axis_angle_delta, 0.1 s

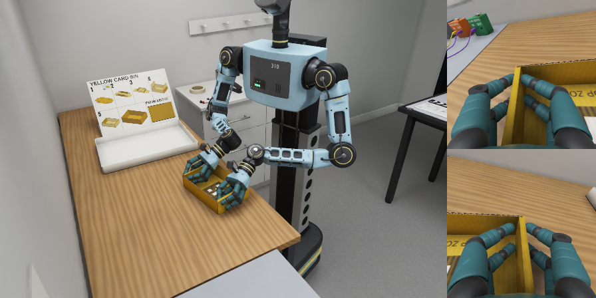R 488 -88 40, 85 -22 -49, -17 -97 16, 14, tips 19 -18 129, 19 12 131, -19 8 130, -19 -18 129. L 510 119 35, 89 8 -45, -1 -98 -21, 4, tips 19 5 127, 19 -14 130, -19 -10 129, -19 10 128. Base. Camera 1099 745 753, -60 -62 -50, -70 71 -4

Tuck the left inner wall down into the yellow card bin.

right position: 0.1 0.2 -0.8; rotation: 0.12 -0.70 0.70 5.0; gripper: 0.1; thumb: 0.0 -0.1 0.0; index: 0.0 -0.7 -0.3; middle: 0.0 -0.6 -0.3; ring: 0.0 0.0 0.1
left position: 0.1 -0.1 -0.1; rotation: 0.75 -0.32 -0.58 0.6; gripper: 0.0; thumb: 0.0 -0.7 -0.3; index: 0.1 3.2 -2.0; middle: -0.1 2.0 -1.1; ring: 0.0 -2.8 -1.8
base: 0.0 0.0 0.0
